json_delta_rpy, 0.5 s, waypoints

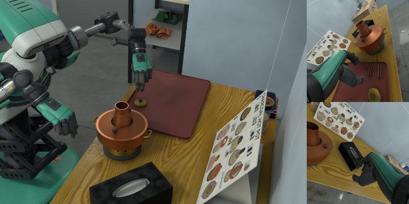R 563 -245 224, 11 4 -99, 99 8 11, 11, tips 15 28 124, 15 66 125, 6 43 74, -10 41 66, -21 39 60. L 548 210 149, 8 -13 -99, -69 71 -14, 46, tips 15 -16 124, 23 -77 125, 6 -78 125, -10 -41 66, -21 -39 59. Base. Camera 1221 -914 1017, -38 72 -59, 87 50 5

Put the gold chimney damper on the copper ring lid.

{"right": {"position": {"x": 0.0, "y": -0.1, "z": -0.4}, "rotation": {"roll": -0.1, "pitch": 0.0, "yaw": 0.0}, "thumb": {"thumb_x": 0.0, "thumb_y": -0.7, "thumb_z": 0.0}, "index": {"index_x": -0.5, "index_y": -0.6, "index_z": -0.1}, "middle": {"middle_x": -0.1, "middle_y": 0.5, "middle_z": -0.3}, "ring": {"ring_x": -0.1, "ring_y": -0.3, "ring_z": -0.4}, "little": {"little_x": 0.3, "little_y": -0.1, "little_z": 0.0}}, "left": {"position": {"x": -25.8, "y": 61.6, "z": -75.6}, "rotation": {"roll": 5.6, "pitch": 3.5, "yaw": 16.7}, "thumb": {"thumb_x": 0.1, "thumb_y": 0.1, "thumb_z": 0.0}, "index": {"index_x": 0.0, "index_y": -0.2, "index_z": 0.0}, "ring": {"ring_x": 0.0, "ring_y": 0.0, "ring_z": 0.2}, "little": {"little_x": 0.5, "little_y": -0.2, "little_z": -0.7}}, "base": {"forward": 0.0, "left": -0.2, "turn_left": 0.0}}
